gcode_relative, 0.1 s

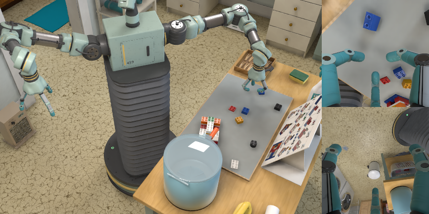R 320 -476 340, 0 0 -100, 0 100 0, 142, tips 0 -82 147, 71 41 147, -71 41 147. L 260 593 75, 0 -1 -100, 81 59 -1, 48, tips 0 32 132, 27 -16 133, -28 -16 133. Base. Camera 1474 -262 1426, -66 18 -73, 28 96 -1

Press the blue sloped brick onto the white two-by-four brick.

T1 G91 G1 X0.0 Y0.3 Z0.1
T2 G91 G1 X-4.8 Y15.1 Z-3.7 A-0.1 B0.3 C2.3 S47.7
